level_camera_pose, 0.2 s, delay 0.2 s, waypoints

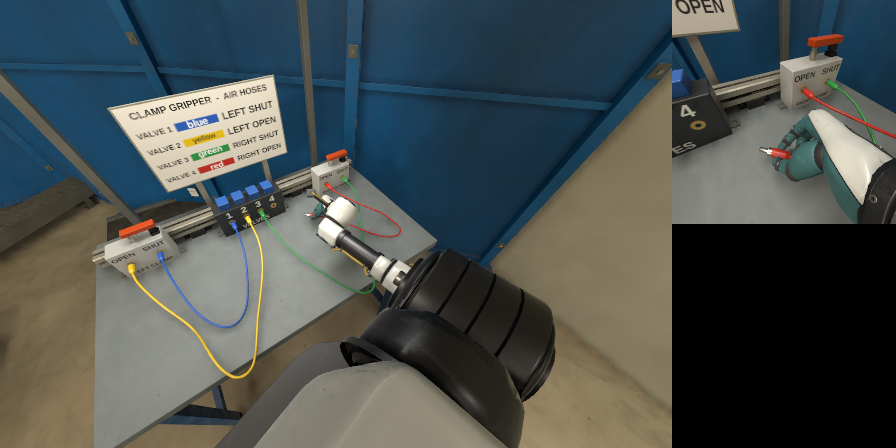R -81 643 601, -57 81 13, 23 0 97, 4, tips 15 32 125, 16 58 126, 7 44 66, -9 40 58, -21 40 53. Base. Head -48 49. Camera 688, 0 76 65, 100 0 0
R480661400443581513523500597004t500500500i500500500m500500500r500500500l500500500 B500500500 E500500

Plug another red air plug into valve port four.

R480661400443581514524500597000t502510498i501491497m500501498r499501499l500501498 E502500
